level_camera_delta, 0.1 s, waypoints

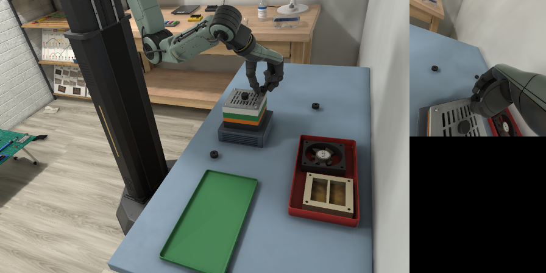R 129 472 867, 1 100 0, 91 0 42, 21, tips 19 36 149, 31 77 150, 9 76 150, -13 49 80. Camera 623, -7 60 80, 99 12 0

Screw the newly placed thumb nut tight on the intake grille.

R500500500500478501497t500499500i500497500m500497500r500500499
